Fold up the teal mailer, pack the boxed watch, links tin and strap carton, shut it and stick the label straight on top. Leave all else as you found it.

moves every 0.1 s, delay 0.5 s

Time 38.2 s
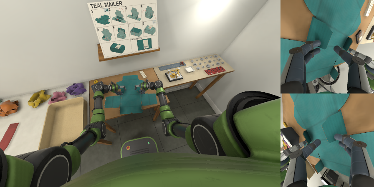C559 R497697378445582515579557479041t500474645i512526646m488538648e551653280 L457697375552582524575443534034t500526646i512475647m488474647e435648273

R558506491498496491500 L444506481496503508500
R554511493498497492500 L449511484497503507500
R541514495498498494500 L460513488498502506500
R524509497 L477509493
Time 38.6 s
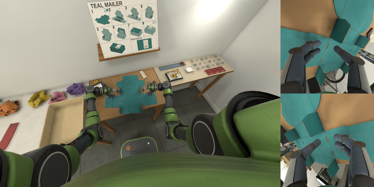C559 R516698373452587512584550480034t500474645i512525647m488526647e554654276 L438698367546587519580450533034t500526646i512475646m488475647e431648270

R510504499
R503500499
L500499499
hold
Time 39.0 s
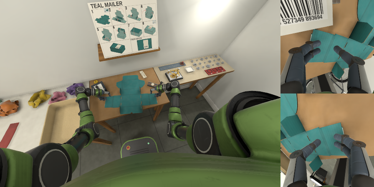C559 R536700370460591508590541483034t500474645i512525647m488525647e557654278 L419701361538591514586459532034t500526646i512475646m488475646e424646272

R499501499 L501501500
R497506499 L503506500
R495511499 L505511500
R493511498 L507511500
